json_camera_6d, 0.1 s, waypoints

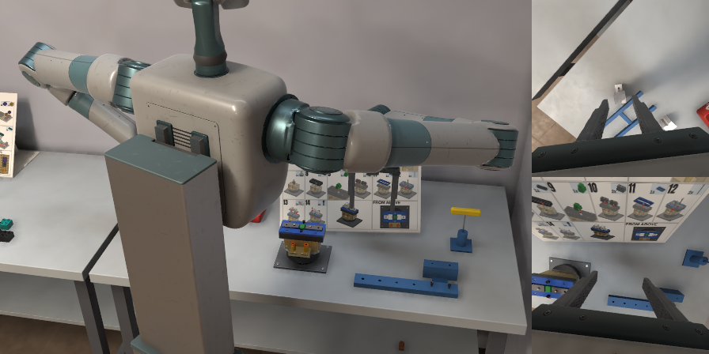R 294 77 1794, 4 85 52, 97 8 -21, 100. L -328 130 1941, 5 85 52, 74 -38 56, 52. Base. Camera 2019, -4 -85 -52
{"right": {"position": [0.294, 0.077, 1.794], "rotation": [0.220, -0.514, 0.829, 0.975, 0.080, -0.209], "gripper": 0.100}, "left": {"position": [-0.328, 0.130, 1.941], "rotation": [-0.670, -0.357, 0.651, 0.741, -0.377, 0.555], "gripper": 0.052}, "base": [0.000, 0.000, 0.000]}

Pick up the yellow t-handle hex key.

{"right": {"position": [0.413, 0.067, 1.789], "rotation": [0.214, -0.516, 0.829, 0.976, 0.072, -0.207], "gripper": 0.100}, "left": {"position": [-0.328, 0.129, 1.940], "rotation": [-0.670, -0.357, 0.651, 0.741, -0.377, 0.555], "gripper": 0.052}, "base": [0.000, 0.000, -0.001]}
